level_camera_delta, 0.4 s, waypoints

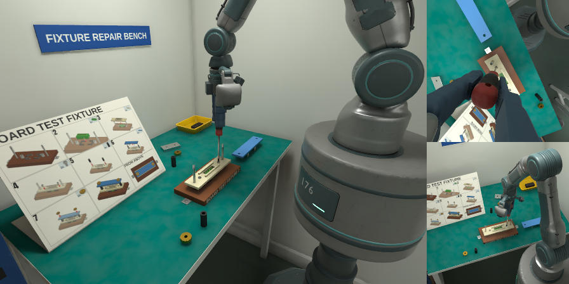R 20 282 738, 0 100 0, 18 -1 -98, 30. Base. Camera 483, 0 43 90, 100 0 0

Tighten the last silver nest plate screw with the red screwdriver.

R496502500500603500491 B500500500
